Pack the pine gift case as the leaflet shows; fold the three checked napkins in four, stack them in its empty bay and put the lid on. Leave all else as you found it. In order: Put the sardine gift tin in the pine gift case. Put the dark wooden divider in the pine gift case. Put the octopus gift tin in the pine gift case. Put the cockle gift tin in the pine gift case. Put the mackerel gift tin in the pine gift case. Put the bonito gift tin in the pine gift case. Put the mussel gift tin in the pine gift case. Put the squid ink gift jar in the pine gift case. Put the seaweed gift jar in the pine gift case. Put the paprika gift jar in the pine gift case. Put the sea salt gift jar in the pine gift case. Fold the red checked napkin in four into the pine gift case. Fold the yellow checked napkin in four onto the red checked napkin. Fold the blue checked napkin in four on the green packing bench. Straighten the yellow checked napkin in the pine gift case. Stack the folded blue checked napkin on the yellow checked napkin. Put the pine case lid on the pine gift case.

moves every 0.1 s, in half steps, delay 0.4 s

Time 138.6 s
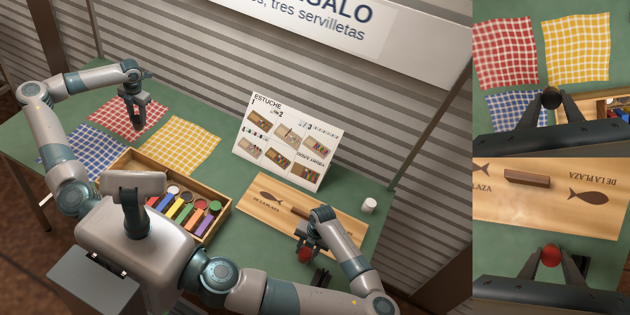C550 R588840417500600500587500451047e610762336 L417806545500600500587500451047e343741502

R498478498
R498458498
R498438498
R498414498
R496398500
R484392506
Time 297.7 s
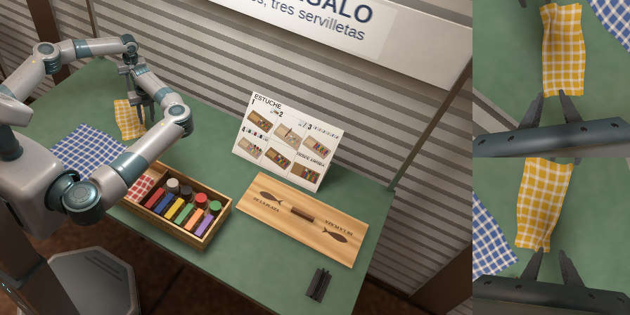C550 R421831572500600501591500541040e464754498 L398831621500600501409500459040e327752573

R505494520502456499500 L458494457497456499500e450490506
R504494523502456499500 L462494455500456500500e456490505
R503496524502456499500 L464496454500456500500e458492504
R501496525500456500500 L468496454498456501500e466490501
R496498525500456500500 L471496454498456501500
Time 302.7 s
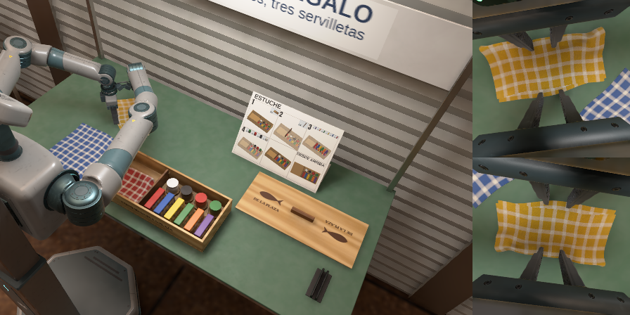C550 R410847597501600500473500596040e430768514 L380847588500600500527500404040e301750577

hold
hold
hold
R500502496500500500494 L499502498500500500494
hold
R501502497500500500494 L499502498500500500494
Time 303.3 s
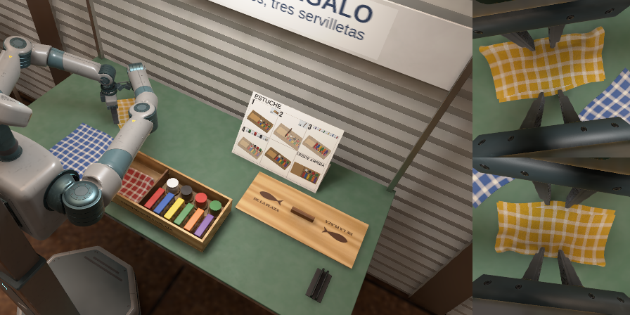C550 R410847597500600500473500596034e430768514 L380847588500600500527500404035e301751577

hold
hold
hold
R500502496500500500494 L500502496501500502494
hold
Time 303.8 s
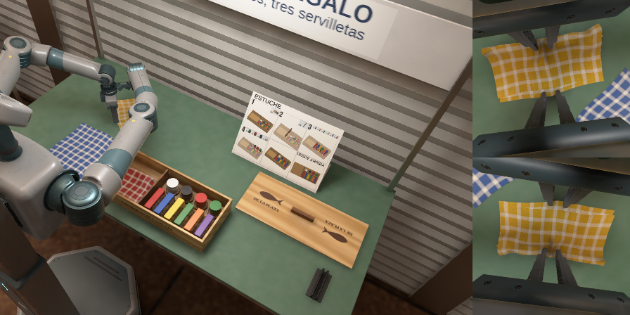C550 R410847597500600500473500596023e430768514 L380847588500600500527500404023e300751577

R500502496500500500494 L500502496500500500494
hold
R501502497500500500496 L499502498500500500496
hold
R500502496500500500497 L499502498499500503497
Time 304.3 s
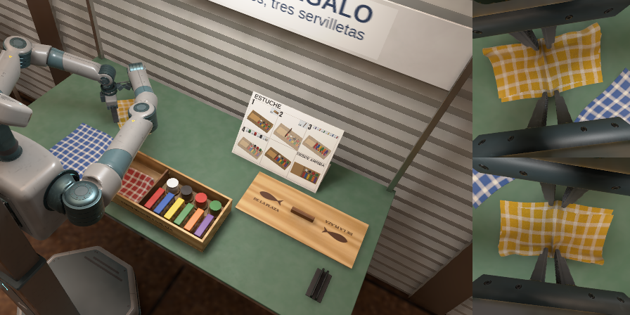C550 R410847597500600500473500596012e430768514 L380847588500600501527500404012e300751577

hold
hold
L499502498500500500500
R500502496500500500497 L499502498500500500497
R500502496500500500504
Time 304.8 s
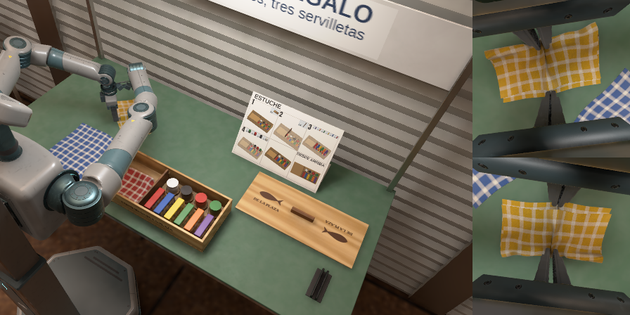C550 R410847597500600500473500596008e430769514 L380847588500600500527500404002e300751577

R501502497500500500504
L499502498500500500504
hold
hold
hold
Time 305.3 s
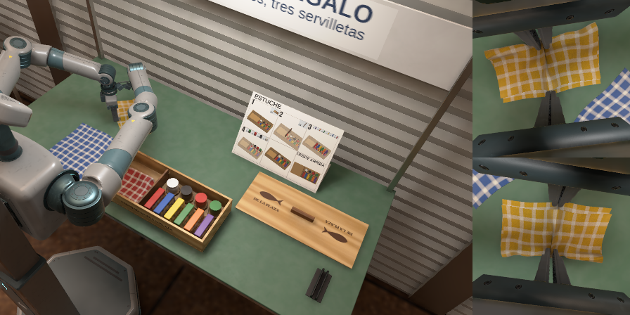C550 R410847597500600500474500596007e430769514 L380847588500600500527500404002e300751577

L499502498501500502500
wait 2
R500496496 L499498498
R500490496 L499490498
R500480496 L499480498e506486499
R500468496503498501504 L501468497
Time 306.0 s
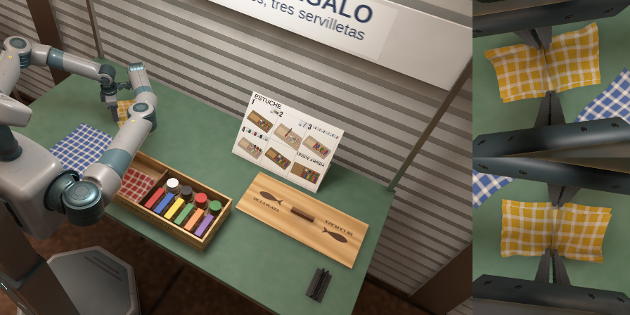C550 R410847597500600500474500596007e429769514 L380847588500600500527500404002e300751577

R500460496501500502504 L501460495
R501456495 L501458495
R500456496500500500500e490474506 L502456496
R500458496 L501458497
R500458496 L499458498
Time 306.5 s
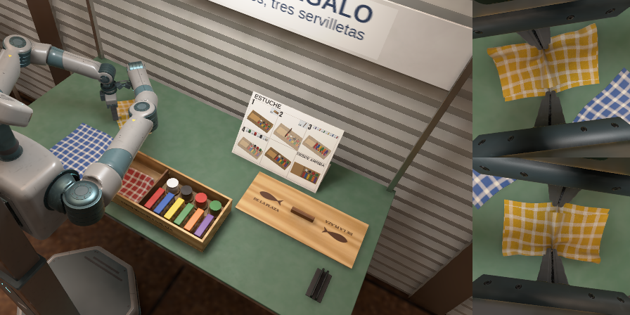C550 R410845597500600500473500596002e431767514 L380845588500600500527500404002e300749577

R500456496 L501456497
R500456496 L501456497
R499456494 L501456497
R500456493 L500458496
R500456493 L500456496
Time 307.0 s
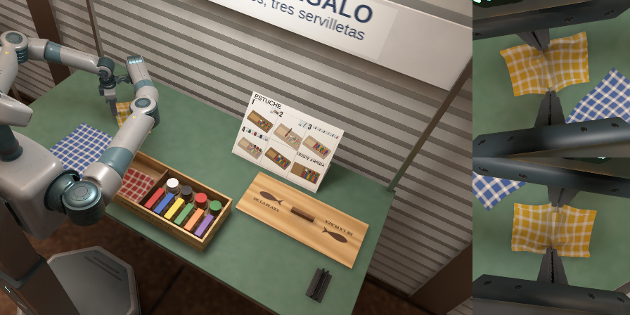C550 R410837597500600500473500596002e432762514 L380837588500600500527500404002e299744576

R500452493 L500452493e504472495
R499446491 L502446492e501470495
R500440488 L501440490
R499438487 L500436488
R501436486 L499436487
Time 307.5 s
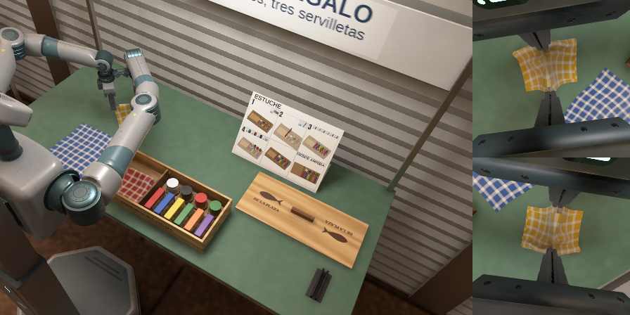C550 R410828596500600500473500596002e433757514 L380828588500600500527500404002e298740576

R500436481498502501500 L501436486500502500500
R501438474498504501500e510464494 L499440479498504501500
R502442464497506499500e523462484 L500442472497506499500
R502446452497508499500 L501446462497510499500
R504450440496512500500 L502448452496512500500
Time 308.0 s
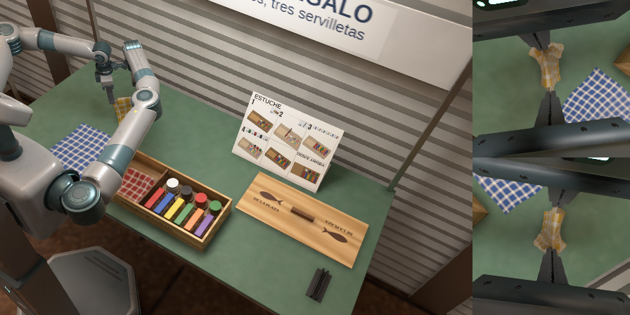C550 R410817595500600500473500596002e435750513 L380817586500600500527500404002e297733575

R505452425494516501500 L503450445496516500500e505474492
R509452416493518500500 L503452438493518500500
R509452409493520500500 L503452431493520500500
R506452404493520500500 L503454426493520500500
R507456401491522501500e559472458 L505458425493522500500
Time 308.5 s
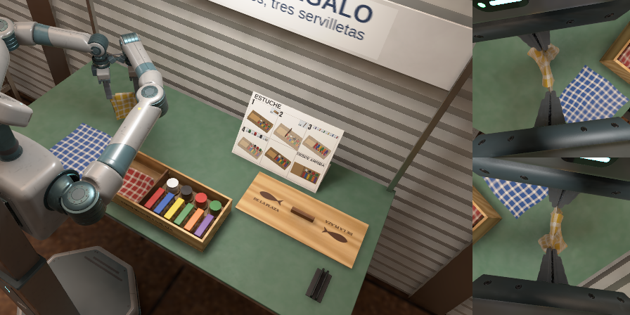C550 R410806588501600499478501597002e442743509 L380805581501600499522499403002e295728573

R507462398491522501500 L508462423493522500500
R511468396489522502500 L510468422491522501500
R513474395489522502500 L512474418491522501500e525486495
R514480394489522502500 L514480417491520501500
R516486393488520500500 L517484415491520501500
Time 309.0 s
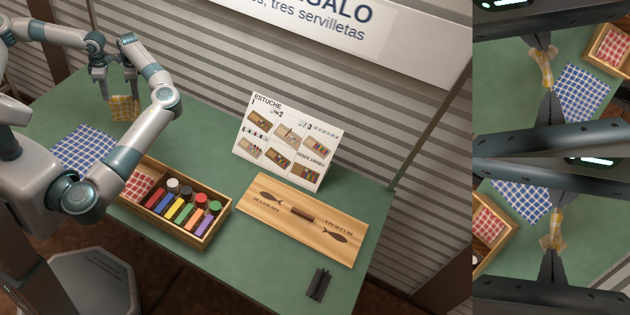C550 R411796571501600496491505600002e456736501 L381796567501600495509495401002e296723571

R516490393489520502500e555492451 L517488415489520502500
R518492392489520502500 L519492417489520502500
R519496394489520502500 L519496414489520502500
R518498392488520503500 L520498416491520501500
R516498393488520503500 L521498413489520502500
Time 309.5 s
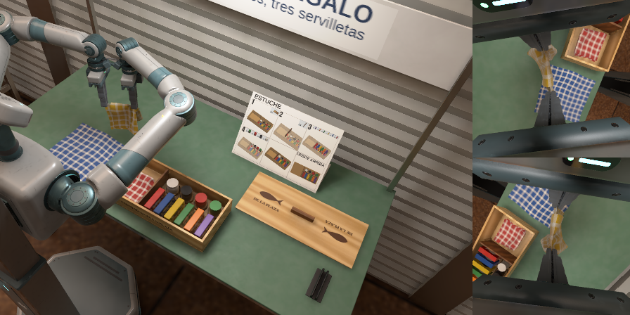C550 R414791550500599490506510599002e468732492 L384791551499599489494489401002e300720570

R516498393488520503500 L520498416489520502500
R514498394489520502500e550500438 L522498415489520502500e557500490
R515500396490520503500e548500435 L522500415490520503500
R515498396490520503500 L522498415492520502500
R515498396489520504500 L522498415492520502500
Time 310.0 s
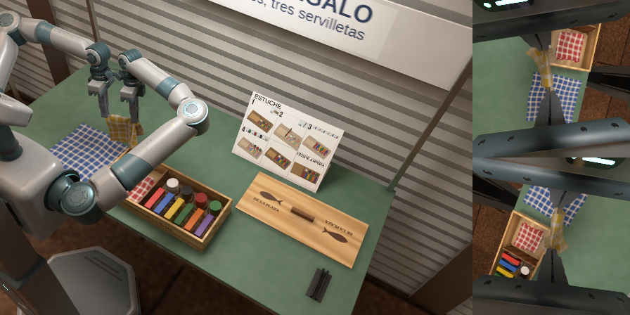C550 R418791529497599483520517596002e480731480 L388790535496598483480482404002e309719570

R514498401489520504500 L521498421492518502500
R511500408490518503500 L517500427490518503500
R510500418492516502500 L515500435492516502500
R507500429492514502500 L512498442492514502500
R505498441493512504500 L510498450494510501500
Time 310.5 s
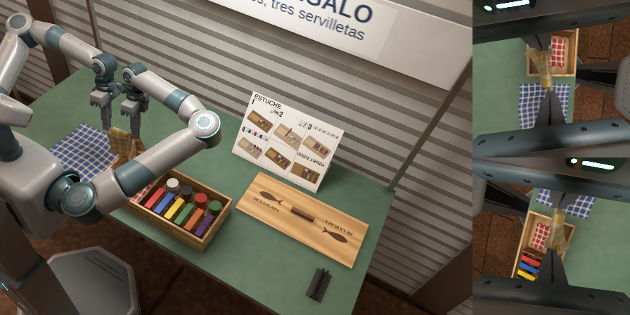C550 R422790508492597478533523591002e490731466 L393790518492597478467476409002e321718567

R504498451495508503500 L509498460496508500500
R502498464497506502500 L506500471497506499500
R501498474e508498479 L504498479497506499500
hold
L499498494
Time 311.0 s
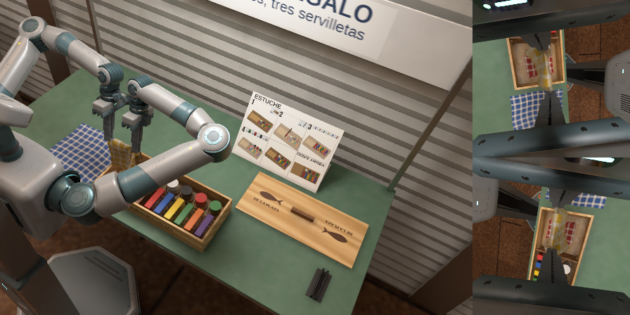C550 R425791491487596474543529586002e497732454 L397790505487596474458470414002e332720565

L496498498500500500500
R496498498 L497500499
R496498498500502500500
hold
L497498499
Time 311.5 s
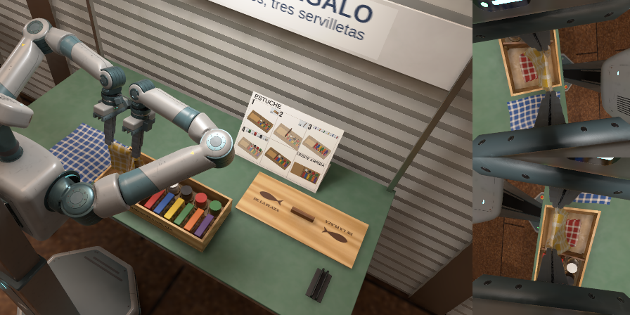C550 R426791486486595473545530584002e499732450 L398790500486595473455469416002e336721564

R497498499
hold
hold
R496498500 L494498501
hold
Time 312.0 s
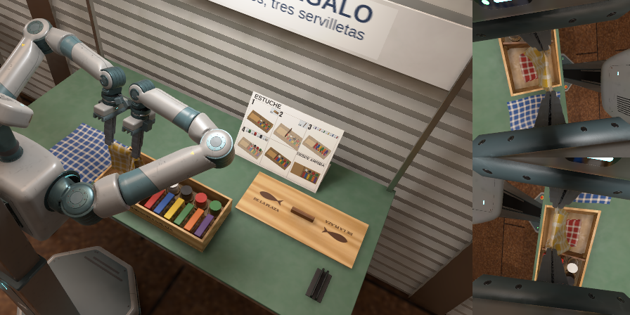C550 R426791486485595473545531584002e499732449 L398791500486595473455469416002e336721564

hold
R496498500
hold
hold
hold
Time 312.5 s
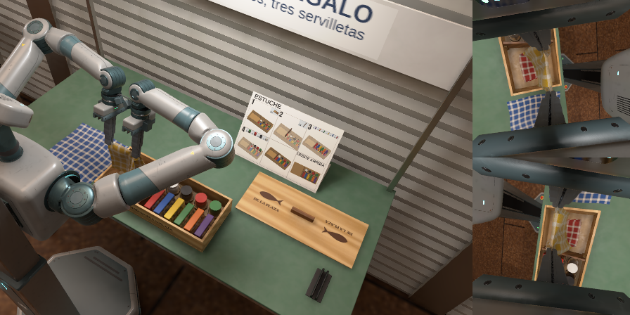C550 R425791486485595473545531584002e499732450 L398790501486595473455469416002e336721564

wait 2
R494498494 L494498494
R493498488497500499500 L492498486498500501500e503498498
R489498477494500501500 L488498475495500503500e505498497
R484500465491500505500 L484500465493502504500e509506499
R480500454490502506500 L480500454490502506500e512512500
R474500444488502507500 L475500445488502507500e514518501
R469498432484502509500 L470500434484502509500e517522502
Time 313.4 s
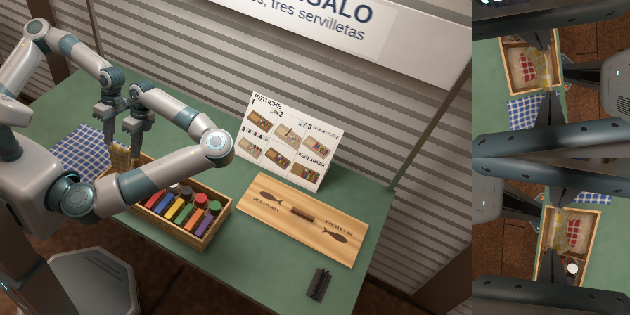C550 R425791486486595473545531584002e499732450 L397790500486595472455469416002e335720564

R466500423483502510500 L467500424482502508500e519524500
R465500416481504511500 L464500419480504509500e522528501
R464502415480504509500 L466502418480502509500e523530500
R464506419480504509500 L466506423481502511500e525530499
R466512427482502508500 L467512429483502510500
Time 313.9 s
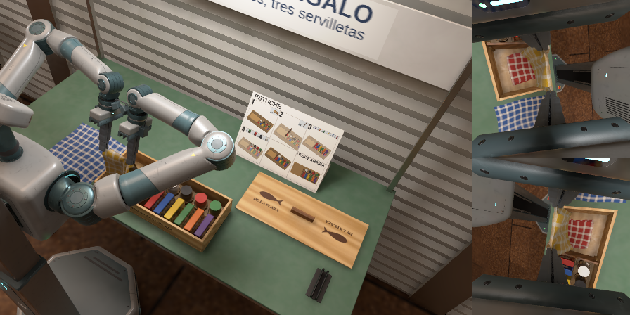C550 R421791476482592466545538581002e500733448 L394791491481592466456461419002e338721563

R468522438484502509500 L469522439484502509500
R471530447486500508500 L472530449487502505500
R475540457490500506500 L475540457490500506500
R478548467493500504500 L480548466491500505500
R486552480 L486554480497500502500
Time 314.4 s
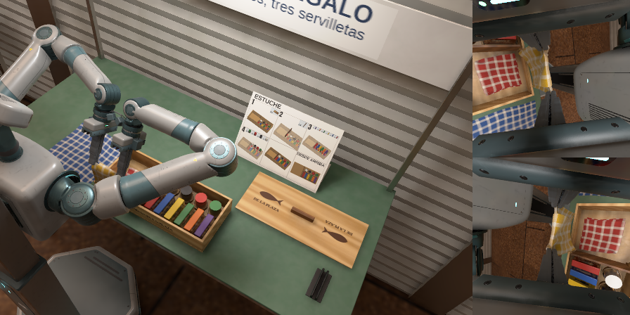C550 R415792460475586455543551574002e502736444 L388792475474586455457448426002e343726562

R495554496502500499500 L495556496501500497500
R504554511505500497500e503528501 L504554511506500494500e505516501
R510554522509500495500 L510552522509500495500
R516548530512500493500 L516548530510500494500
R520542537514500492500 L518544538512500493500
